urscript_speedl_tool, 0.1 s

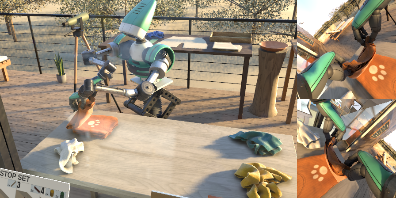R -376 750 1553, -17 98 -7, -93 -18 -33, 4, tips 16 40 123, 22 59 127, 6 58 126, -13 51 122, -27 51 109. L -417 754 1427, -12 99 12, 74 17 -65, 1, tips 18 -41 124, 22 -57 127, 4 -56 125, -13 -49 122, -27 -52 109. Base. Camera 1733, -2 45 89, 100 4 0

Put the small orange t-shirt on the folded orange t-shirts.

speedl(in_tool([0.046, -0.070, 0.039, -0.04, -0.05, -0.01]), a=5) # right
rq_move(255) # right
set_thumb([0.000, 0.000, 0.000]) # right
set_index([0.000, 0.000, 0.000]) # right
set_middle([0.000, 0.000, 0.000]) # right
set_ring([0.000, 0.000, 0.000]) # right
set_little([0.000, 0.000, 0.000]) # right
speedl(in_tool([0.032, 0.077, 0.032, 0.00, 0.00, 0.00]), a=5) # left
rq_move(255) # left
set_thumb([0.000, 0.000, 0.000]) # left
set_index([0.000, 0.000, 0.000]) # left
set_middle([0.000, 0.000, 0.000]) # left
set_ring([0.000, 0.000, 0.000]) # left
set_little([0.000, 0.000, 0.000]) # left
set_base([0.000, 0.000, 0.00])
